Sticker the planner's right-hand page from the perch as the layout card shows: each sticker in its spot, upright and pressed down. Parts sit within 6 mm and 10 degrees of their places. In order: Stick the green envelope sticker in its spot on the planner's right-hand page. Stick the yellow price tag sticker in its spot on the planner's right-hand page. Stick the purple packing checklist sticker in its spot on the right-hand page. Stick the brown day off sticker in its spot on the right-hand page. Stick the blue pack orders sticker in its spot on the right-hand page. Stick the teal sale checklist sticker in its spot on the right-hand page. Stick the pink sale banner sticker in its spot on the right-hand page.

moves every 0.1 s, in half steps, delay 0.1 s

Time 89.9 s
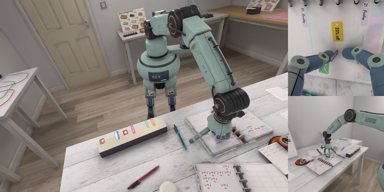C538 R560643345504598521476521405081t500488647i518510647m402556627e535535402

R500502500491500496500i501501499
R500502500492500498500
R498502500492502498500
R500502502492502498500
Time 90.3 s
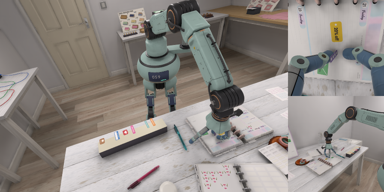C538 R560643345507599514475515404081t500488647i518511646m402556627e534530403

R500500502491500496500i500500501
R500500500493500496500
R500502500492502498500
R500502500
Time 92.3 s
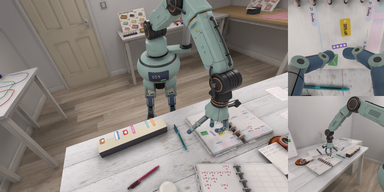C538 R559637350499600503470502405081t500488647i519510647m402556627e535516409

R510512502514522501500
R510512502514522503500
R510510502514522503500
R510512502514522503500
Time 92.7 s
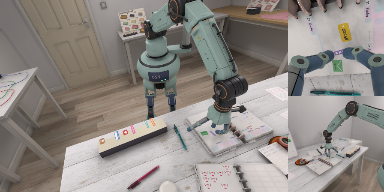C538 R561639351499599513455511412081t500488647i519510647m402556627e536523407

R508512500512520503500
R504512499508512502500
R502512500
R500508500
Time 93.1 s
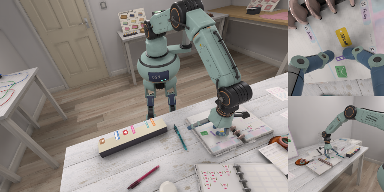C538 R563642351499598520444517419081t500488647i519510647m402556627e537530404

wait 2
Ri499501500
hold
R498500500i499502500
R494500499
R493502496
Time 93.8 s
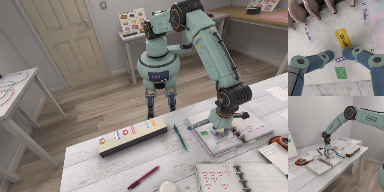C538 R562643351500598520445517418081t500488647i518511646m402556627e537530404

R495502497i501499500
R496500499
R498500500i502499501
hold
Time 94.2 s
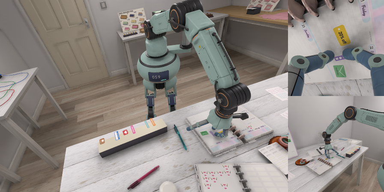C538 R561643350500598520445517418081t500488647i518510646m402556627e537530404

Ri501500501
Ri501501501
R502496500498498500500
R502492500496494499500i502502500
R498490498490486498500i501501500
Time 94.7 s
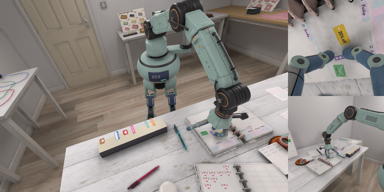C538 R561642350500598520445516418081t500488647i518510647m402556627e537530404

R495492495486480497500i500500499
R493492494484480497500
R493492494484480497500i499499500
R493494494484478497500
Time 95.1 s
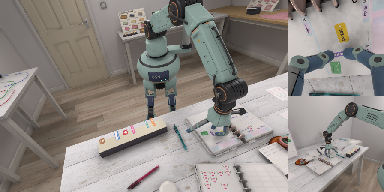C538 R561641349499599511456509411082t500488647i519511646m402556627e536524406

R495494495484478497500
R495494497486482499500
R495494497488486499500
R498496498494490499500
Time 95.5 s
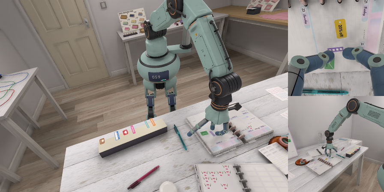C538 R559639348501600499471500404081t500488647i518510647m402556627e535518408

hold
R500502500500500500500
hold
hold
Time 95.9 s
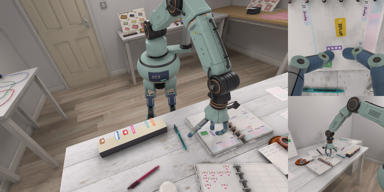C538 R559639347501600497475497403081t500488647i518510647m402556627e535517409

R501504494492504498500
R504508491486508497500
R506510489483510494500
R508512490481510494500
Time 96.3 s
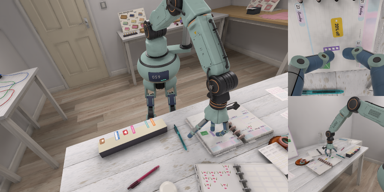C538 R559640346502600492472492404081t500488647i518510647m402556627e535516409

R506516491487506495500
R503518497494502499500
R497514505
R495508515
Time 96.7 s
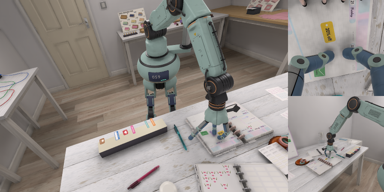C538 R561643344505598482467485407081t500489646i518510647m402556627e535516409

R492506519t500497502
R492504517t500493504
R495504511500500500500t500489505
Rt500486506
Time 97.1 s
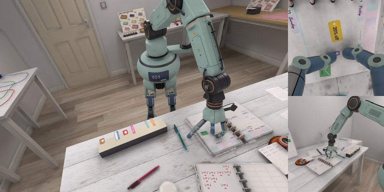C538 R560643347505598481467484407079t500492645i518510647m402556627e535515410

Rt500483506
R499506504t500481506
R499504504t500481505
R497486505500500500500
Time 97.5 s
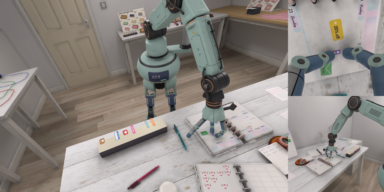C538 R559643347505598481467484407081t500488647i518510647m402556627e535514410

R491462504498498502500t500489503
R469434501489496502500t500503500
R442424504481494502500t500512497
R417430504479492504500t500512497
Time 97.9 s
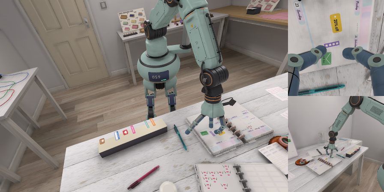C538 R556635348504597478468480407090t500475651i518510647m402556627e532507414

R403446505479494504500t500508497
R392464505481496502500
R386478506483498502500t500502499
R384490505487502501500
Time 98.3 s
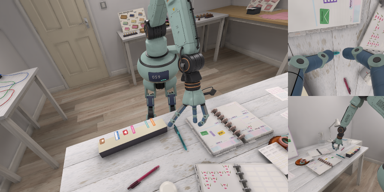C538 R536622349504593462473465410082t500487647i518510647m402556627e521494422

R383498503488504499500
R381500500488504497500
R381500502489504495500
R381498502489504494500
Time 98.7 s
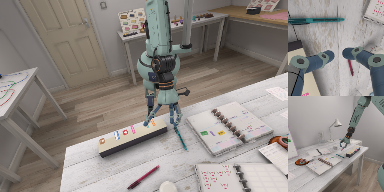C538 R510621350505588453472456415081t500488647i518510647m402556627e508491423

R378498504489504494500
R379500502489502494500
R381500502489502494500
R383500503487502493500
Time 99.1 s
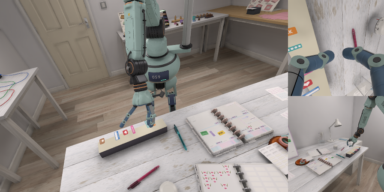C538 R484621350508584446467451419081t500488647i518510647m402556627e493492424

R381500502487502493500
R383502503487500493500
R383506503487498493500
R387512504489494494500
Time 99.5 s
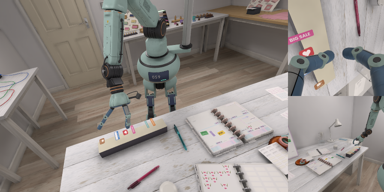C538 R458621351513578439464446424081t500488647i518510647m402556627e476497425

R391518503489492494500
R401526503491492494500
R414532501493490494500
R436530500495492497500
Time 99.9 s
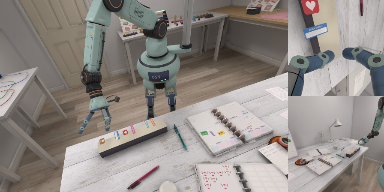C538 R435625352520573435466443426081t500488647i518510647m402556627e460508427

R459526501496494499500
R482514500
R494504499
R500500500500500500500
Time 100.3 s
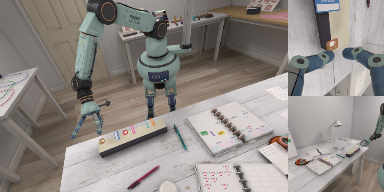C538 R425630352525571434469441425081t500488647i518510647m402556627e452517427

hold
hold
R500520502
R498538502
R498542500
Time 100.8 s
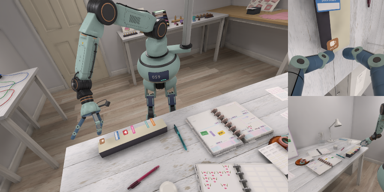C538 R425632352525571434469441425081t500488647i518510647m402556627e451518427

R500536498
R504526493
R505512487
R505502485
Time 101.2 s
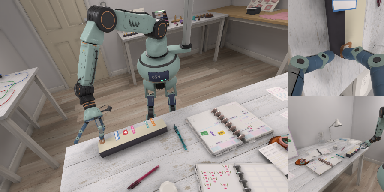C538 R425639352525571434469441425081t500488647i518510647m402556627e449525425

R507498487
R504492493
R501486496
R500482498
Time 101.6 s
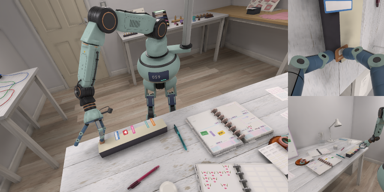C538 R426639349525571434469441425081t500488647i518510647m402556627e451525424

R500476498
R500470500
R500470500
R500480498
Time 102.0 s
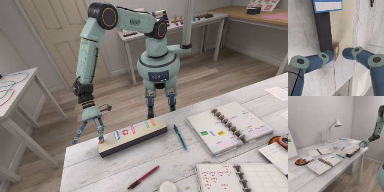C538 R426634349525571434468441425081t500488647i518510647m402556627e452521425

hold
hold
hold
R516486503502506500500
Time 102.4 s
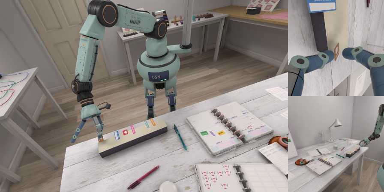C538 R426632348525571434469441425081t500488647i518510647m402556627e452519425

R538472506504510501500
R566462508507516504500
R587460513509520504500
R605466517514518503500
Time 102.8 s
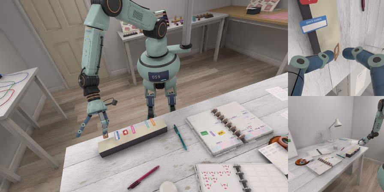C538 R436625350517573434462443427081t500488647i518510647m402556627e459510425

R613478519516516501500
R611488516516516501500
R606494513516512501500
R602498512516510501500
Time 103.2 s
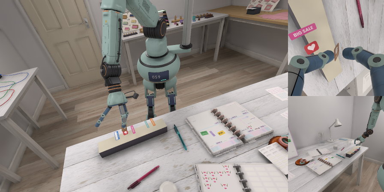C538 R460621354508580441453451427081t500488647i518510647m402556627e477496426

R601500514516510501500
R603500515516510501500
R605500515516510501500
R605500515516508500500
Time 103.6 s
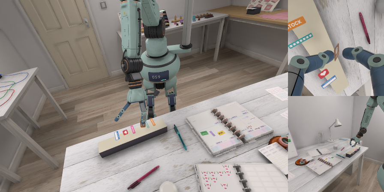C538 R482621356502587450448459425081t500488647i518510647m402556627e492490426

R603500515515508499500
R609502516515510499500
R619502518516510500500
R625502519519512498500
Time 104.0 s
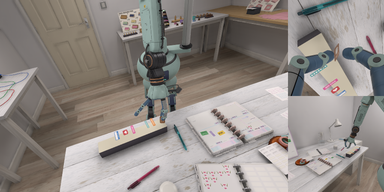C538 R506621360499592460442467425081t500488647i518510647m402556627e505487427

R630504522519516496500
R628506522520522492500
R621508518521530488500
R603512515519540486500
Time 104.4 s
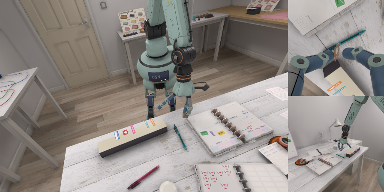C538 R533621364498597474431480431081t500488647i518510647m402556627e520488427

R585518513517548487500
R562520507515550489500
R548520506512550490500
R536518504510548490500
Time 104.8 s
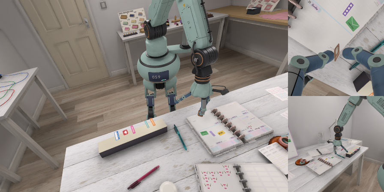C538 R551625367500599487409494459081t500488647i518510647m402556627e529493424

R530518503510546492500
R528520502511546494500
R528522502511544496500
R524522503509544496500
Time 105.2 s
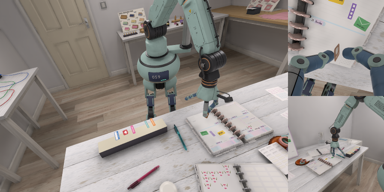C538 R558629368501600495400501493081t500488647i518510647m402556627e533498421

R522522503509542496500
R516520501509534498500
R512516501506524499500
R506508501502514498500
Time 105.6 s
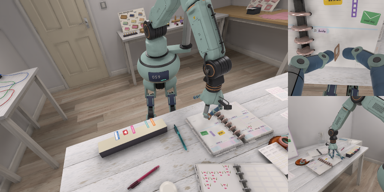C538 R562634369503600501402503521081t500488647i518510647m402556627e536503418

R502502500
R500500500500502500500
hold
hold
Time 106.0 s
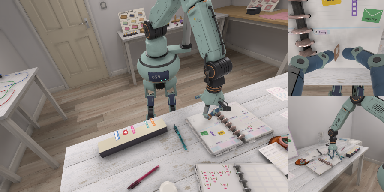C538 R562635369503600501403503526081t500488647i518510647m402556627e536504417

R500504500497500493500
R500508502495502487500
R500510502493502484500
R502510502491502484500
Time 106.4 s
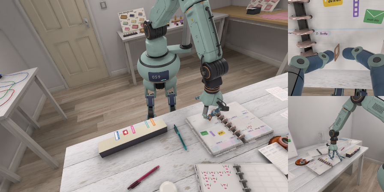C538 R563636369509600499404509526081t500488647i518510647m402556627e535504417

R502512502490502488500
R500514502492502492500
R498516500495502495500
R498518500
